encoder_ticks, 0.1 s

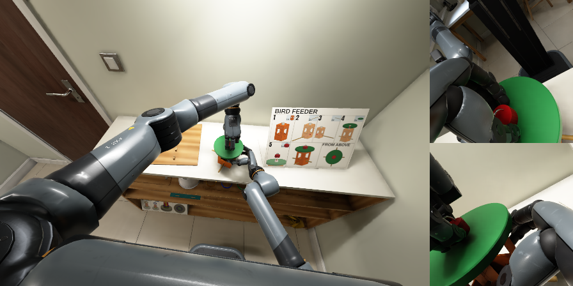R joints -9 9 -29 97 3 -13 76, 549 -32 80, 38 84 -39, 91 -41 1, 67, tips 17 4 124, 27 87 125, 6 88 124, -16 82 121. L joints 74 9 -63 40 101 -106 -124, 559 1 149, 0 -2 -100, 98 18 -1, 27, tips 21 -24 124, 25 -67 124, 6 -68 125, -14 -43 56. Torso joints 784. Head 7 52. Camera 125 9 692, 62 8 -78, 12 -99 0
1946,2148,1721,3151,2081,1898,2914,67,17,4,124,27,87,125,6,88,124,-16,82,121,2890,2153,1332,2508,3195,847,633,27,21,-24,124,25,-67,124,6,-68,125,-14,-43,56,784,2127,2635

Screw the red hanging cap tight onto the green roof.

1951,2160,1717,3151,2091,1898,2917,51,17,24,123,28,77,125,6,80,124,-16,81,121,2892,2151,1331,2504,3194,845,628,30,20,-22,124,25,-70,124,6,-68,125,-13,-43,57,784,2127,2635
